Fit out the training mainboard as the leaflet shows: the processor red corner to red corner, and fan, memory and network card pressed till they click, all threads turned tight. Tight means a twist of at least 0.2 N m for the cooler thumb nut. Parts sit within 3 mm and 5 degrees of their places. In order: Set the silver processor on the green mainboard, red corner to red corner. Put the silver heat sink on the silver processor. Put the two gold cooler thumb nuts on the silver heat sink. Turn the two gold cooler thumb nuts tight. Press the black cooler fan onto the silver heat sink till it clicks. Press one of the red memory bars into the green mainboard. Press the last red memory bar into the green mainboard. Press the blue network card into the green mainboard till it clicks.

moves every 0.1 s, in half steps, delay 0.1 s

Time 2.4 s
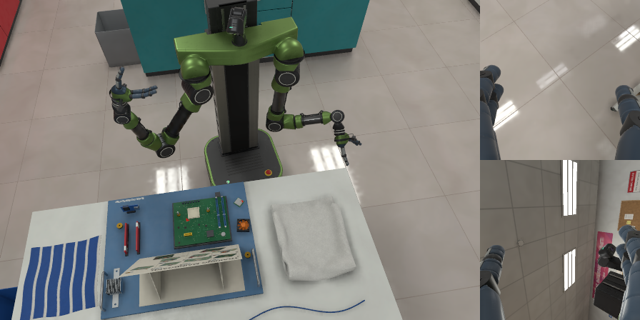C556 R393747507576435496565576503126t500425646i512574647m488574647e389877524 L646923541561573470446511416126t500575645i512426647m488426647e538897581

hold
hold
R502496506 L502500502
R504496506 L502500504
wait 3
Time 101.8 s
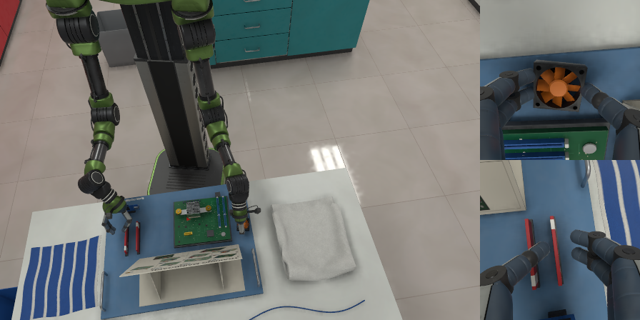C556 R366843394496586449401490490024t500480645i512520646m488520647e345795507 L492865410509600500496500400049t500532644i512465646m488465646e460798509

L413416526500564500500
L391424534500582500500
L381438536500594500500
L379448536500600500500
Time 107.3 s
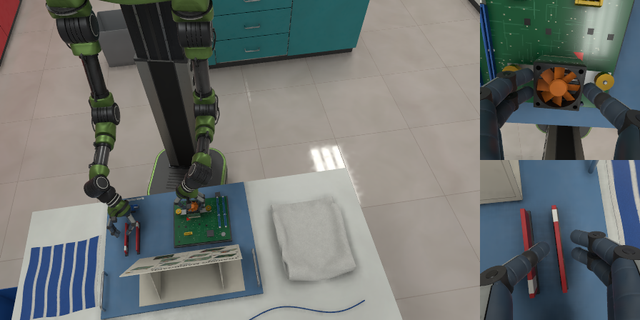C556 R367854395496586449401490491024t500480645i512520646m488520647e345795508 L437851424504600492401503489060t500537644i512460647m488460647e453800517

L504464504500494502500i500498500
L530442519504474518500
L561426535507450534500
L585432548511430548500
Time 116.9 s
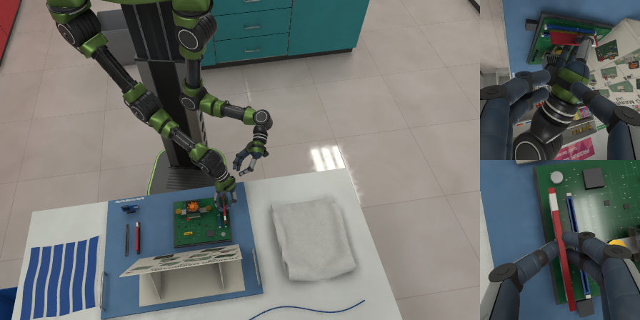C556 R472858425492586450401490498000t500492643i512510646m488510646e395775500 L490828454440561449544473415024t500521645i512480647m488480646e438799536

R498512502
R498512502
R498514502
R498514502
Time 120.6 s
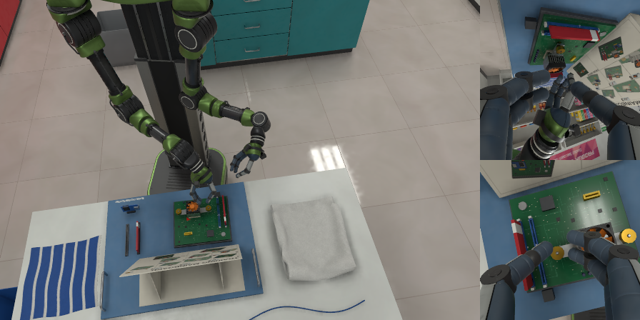C556 R444839425503584446400508506016t500483645i512516647m488516647e364796517 L482829450439564453537471412024t500521645i512480647m488480646e437799539

R334480507491518464500 L359514429497550468500
R334480507491518464500 L351516425495558464500
R334482507491518464500 L351516423495564460500
R334482507489520462500 L349516423495568456500
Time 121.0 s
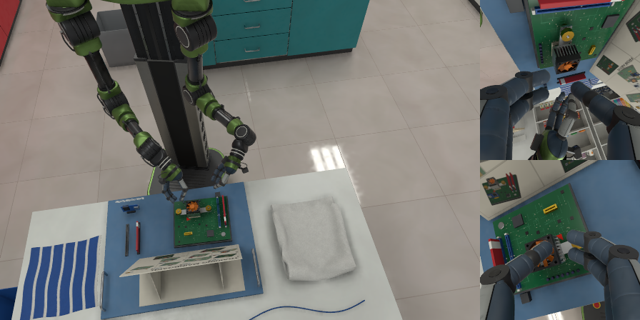C556 R417835426516580442405529514017t500483645i512516647m488516647e346800534 L459832438441576471501466406024t500521645i512480647m488480646e444799542

R334482507489520462500 L349516421495572452500
R334482507491520462500 L347516421493574452500
R334480505491518464500 L347514421493576452500
R336482507491518466500 L347514423493576452500
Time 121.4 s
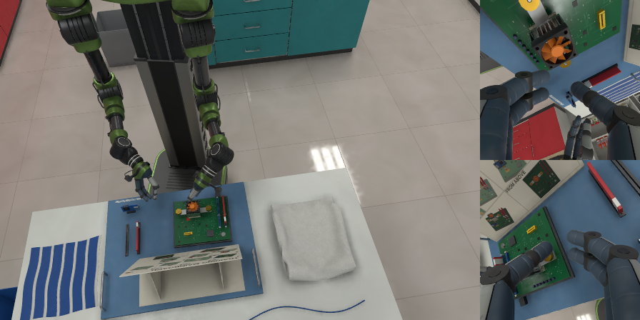C556 R390832426526572436416550522017t500483645i512516647m488516647e340800550 L434836425457590492453470417024t500521645i512480647m488480646e453800529

R336480507491516470500 L345514423495576452500
R338482507491516472500 L345516423495574452500
R350482505492514478500 L345516423495572454500
R370486506494510482500 L347516425495568458500
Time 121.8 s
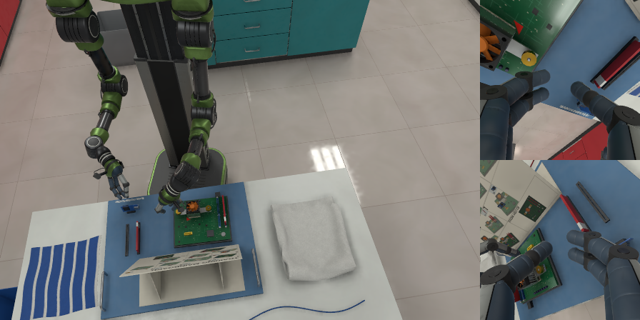C556 R363828426532564430428565526017t500483645i512516647m488516647e346799555 L409839411483599503416488446024t500521645i512480647m488480646e448797504

R410490504 L347520427495562462500
R450494503500504494500 L351528427495554466500
L375544442497544472500
R496500502500502500500 L411560458496532480500
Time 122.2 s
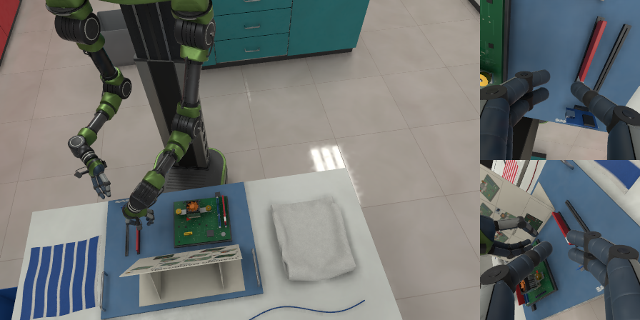C556 R351827427534561429433569527017t500483645i512516647m488516647e348799553 L384844399506600503403507477024t500521645i512480647m488480646e432785480

L450554479498518490500
L480534492
L498512498498502500500
hold
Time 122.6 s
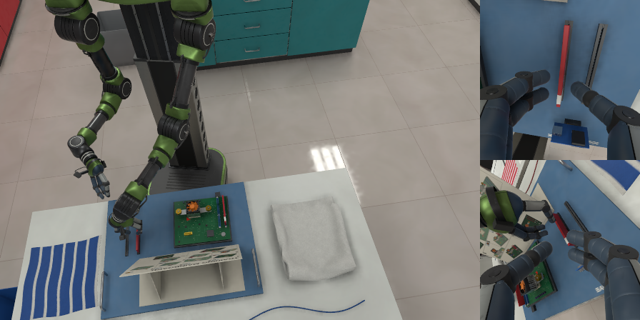C556 R351827427533561428433569527017t500483645i512516647m488516647e348799554 L378851396511599502402512485024t500521645i512480647m488480646e426778474

hold
R502498502 L502498500
L502506500
L502530502
L502554506
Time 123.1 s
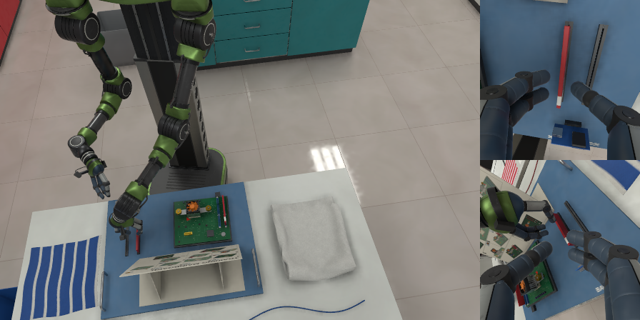C556 R351827427533561428433569527017t500483645i512516647m488516647e348799554 L378852395511599502402512485024t500521645i512480647m488480646e426778473

L502560506
L502550504
L502528502
L502512502
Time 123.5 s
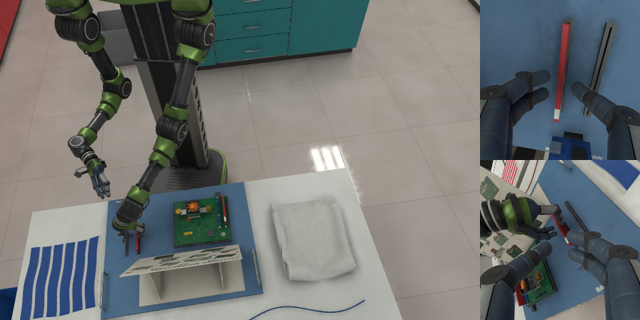C556 R351827427533561428433569527017t500483645i512516647m488516647e348799554 L378862396512599502402512485024t500521645i512480647m488480646e425775471

L502500502498500502500
L502498502
hold
hold
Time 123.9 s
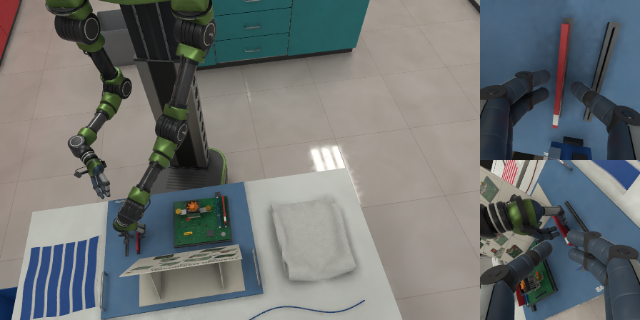C556 R351827427533561428433569527017t500483645i512516647m488516647e348799554 L378863396511599501402511485024t500521645i512480647m488480646e425776471

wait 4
L500496502t500496500i500505500m500505500
hold
Lt500496500i500505500m500505500
L502498504t500496500i500505500m500505500
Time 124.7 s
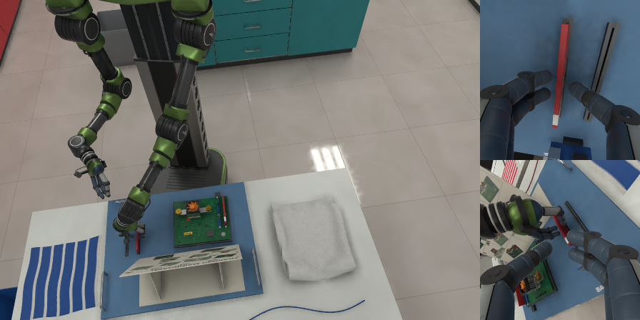C556 R351827427533561428433569527017t500483645i512516647m488516647e348799554 L378862396511599501402511485017t500518645i512484647m488484647e425776471

Lt500496500i500505500m500505500
Lt500496500i500505500m500505500
L502498502t500495500i500505500m500505500
Lt500496500i500505500m500505500
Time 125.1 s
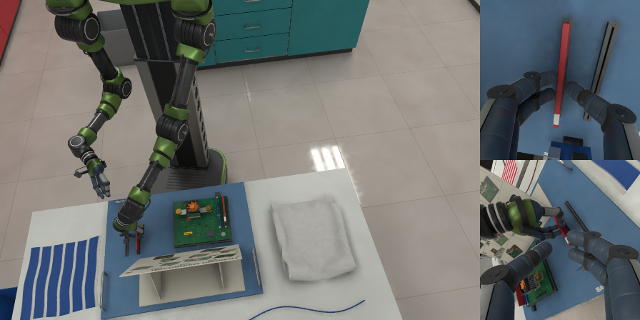C556 R351827427533561428433569527017t500483645i512516647m488516647e348799554 L378862396511599501402511485007t500513645i512490647m488489647e425776471

Lt500501500i500503500m500505500
Lt500490495i500508496m500508496
L502490502t500479489i500516492m500515492
L500476502498500500500t500471483i500522488m500521488
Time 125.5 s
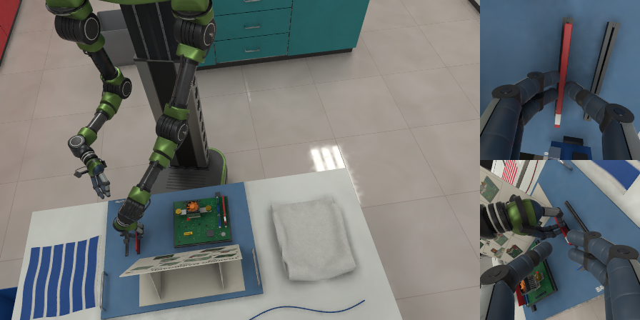C556 R351827427533561428433569527017t500483645i512516647m488516647e348799554 L378862396511599501402511485002t500512645i512492646m488492647e425776471

L500452502484508502500
L502434506470516505500
L504414510450532503500i500522488m500521488
L508404514436546497500
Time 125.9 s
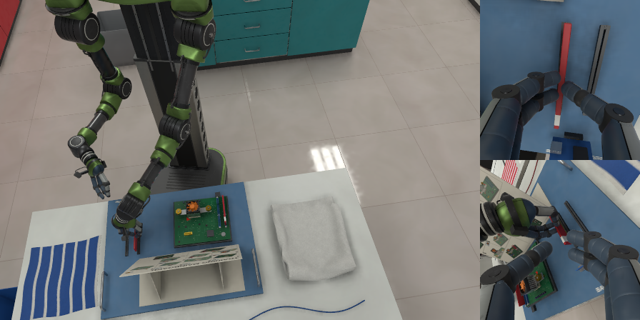C556 R351827427533561428433569527017t500483645i512516647m488516647e348799554 L378855396509599490401508490000t500510644i512492646m488492646e430785482

L514400516428558487500
L528404517426564477500
L544416521431566467500
L562428525435564459500
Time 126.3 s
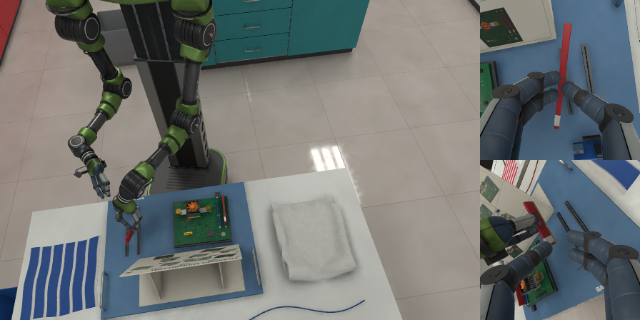C556 R351827427533561428433569527017t500483645i512516647m488516647e348799554 L381838397507586450403518518000t500510644i512492646m488493646e437795500

L577448529441564449500
L589466532447564443500
L595484532455566435500
L597494532463564431500
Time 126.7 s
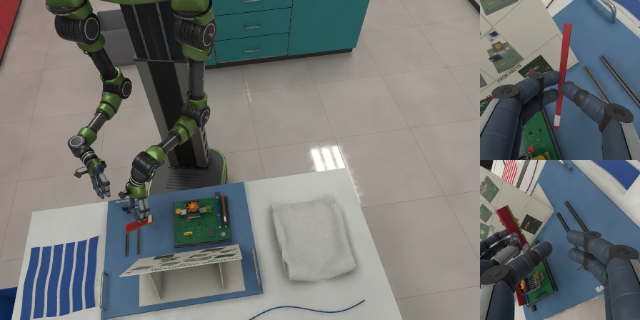C556 R351827427533561428433569527017t500483645i512516647m488516647e348799553 L394829401503562422425553539000t500510644i512492646m488492646e446799515

L597498532469564429500
L597500532475564428500
L599500532481566426500
L599500532487566426500
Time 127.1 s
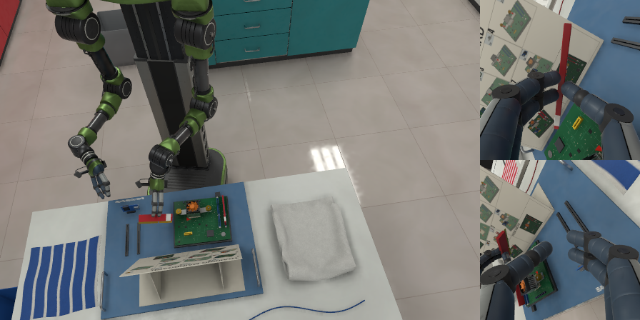C556 R351827427533561428433569527017t500483645i512516647m488516647e348799553 L410829406494548412471583548000t500510644i512492646m488492646e452800527

L601500532493566424500
L603498532499566424500
L607498532507566424500
L611496530513566424500
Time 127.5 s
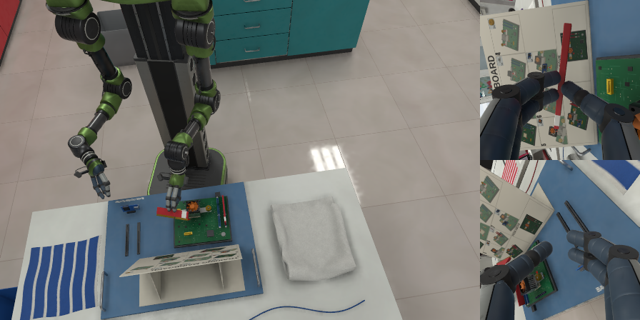C556 R351827427533561428433569527017t500483645i512516647m488516647e348799553 L427829412481551416528585545000t500510644i512492646m488492646e454800534

L617496532523564426500
L621498534531562429500
L621510532541560433500
L619528532553556439500t500474485m500522488
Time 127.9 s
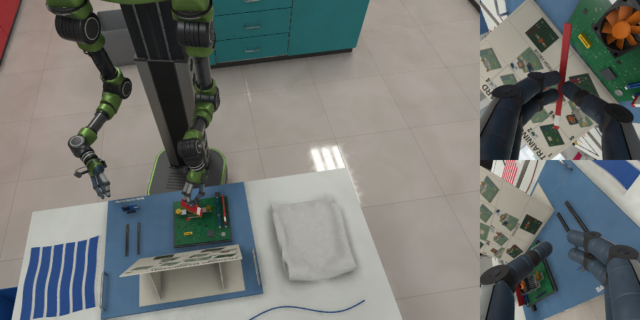C556 R351827427533561428433569527017t500483645i512516647m488516647e348799553 L446829418477571433575557534000t500510644i512492646m488492646e453800532

L602556524565554449500
L580580517575550459500
L550590507575546469500
L526584500566538479500
